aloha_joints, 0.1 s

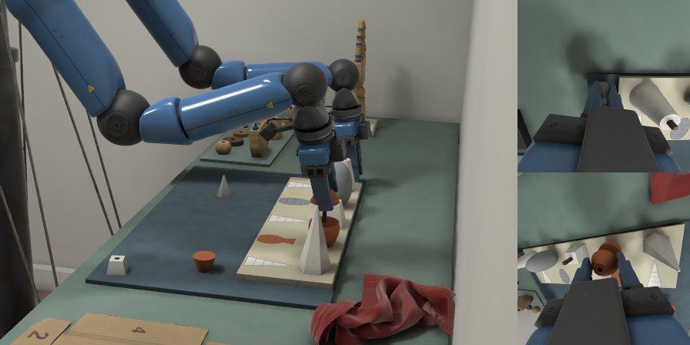R joints -5 27 83 14 -98 10, 624 -114 881, 17 26 -95, -1 -97 -26, 48. L joints 8 28 67 3 -85 -18, 635 284 797, 17 -3 -98, -18 -98 0, 17. Torso joints 666. Base. Camera 789 -1463 1382, -20 93 -32, 98 22 1
[0.146, 0.490, 1.164, 0.057, -1.488, -0.321, 0.18, -0.088, 0.466, 1.445, 0.245, -1.709, 0.177, 0.51, 0.666, 0.000, 0.000, 0.000]

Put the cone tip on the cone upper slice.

[0.146, 0.490, 1.161, 0.057, -1.486, -0.322, 0.11, -0.087, 0.459, 1.428, 0.250, -1.687, 0.171, 0.46, 0.666, 0.000, 0.000, 0.000]
